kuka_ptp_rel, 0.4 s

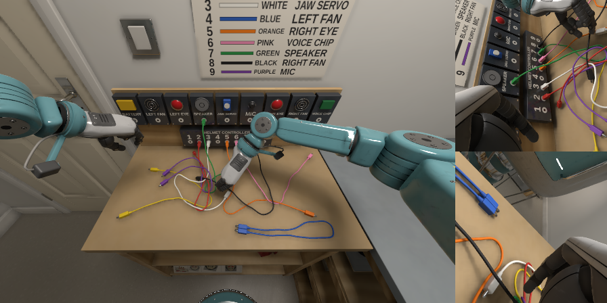R joints 88 24 -90 87 118 -63 -105, 462 12 56, 22 35 -91, -85 53 0, 12, tips 15 28 124, 16 66 125, 6 43 74. L joints 132 74 -115 130 74 -51 1, 490 267 197, 35 24 -91, -58 81 -1, 11, tips 14 -29 124, 15 -65 125, 6 -43 74. Torso joints 239. Base. Head 0 46. Camera 177 0 494, 70 0 -72, 0 -100 0

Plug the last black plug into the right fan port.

R: PTP_REL {A1 -2.05, A2 -0.26, A3 -1.70, A4 -1.34, A5 -0.56, A6 1.87, A7 -2.47}
R: GRIP(11.3)
L: PTP_REL {A1 0.11, A2 0.03, A3 0.06, A4 0.04, A5 0.11, A6 -0.09, A7 -0.03}
